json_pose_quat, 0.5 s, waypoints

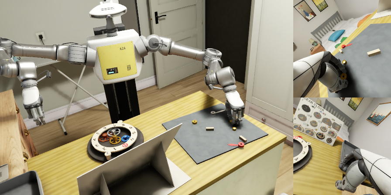R 523 -417 209, 0 0 -100, 100 0 0, 38, tips 14 23 134, 26 78 135, 7 78 136, -11 43 71. L 637 472 23, 0 0 -100, -100 -1 0, 18, tips 16 -32 134, 26 -65 135, 7 -67 135, -10 -44 69. Base. Camera 1544 -125 762, -86 17 -48, 25 96 -11
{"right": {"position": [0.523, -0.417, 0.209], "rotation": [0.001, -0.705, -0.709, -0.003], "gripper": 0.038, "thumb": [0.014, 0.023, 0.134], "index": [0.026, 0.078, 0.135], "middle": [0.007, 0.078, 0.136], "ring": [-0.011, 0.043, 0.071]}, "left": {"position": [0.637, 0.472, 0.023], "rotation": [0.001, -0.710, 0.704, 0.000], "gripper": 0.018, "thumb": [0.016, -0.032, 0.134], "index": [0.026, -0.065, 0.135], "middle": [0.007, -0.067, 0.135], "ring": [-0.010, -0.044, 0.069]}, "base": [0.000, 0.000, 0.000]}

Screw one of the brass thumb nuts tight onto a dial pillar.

{"right": {"rotation": [0.000, -0.706, -0.708, -0.003], "middle": [0.007, 0.079, 0.136], "ring": [-0.011, 0.043, 0.070]}, "left": {"position": [0.636, 0.468, 0.047], "rotation": [0.000, -0.707, 0.707, 0.000], "gripper": 0.003, "thumb": [0.017, -0.043, 0.131], "index": [0.025, -0.061, 0.134], "middle": [0.007, -0.063, 0.134], "ring": [-0.010, -0.044, 0.064]}}
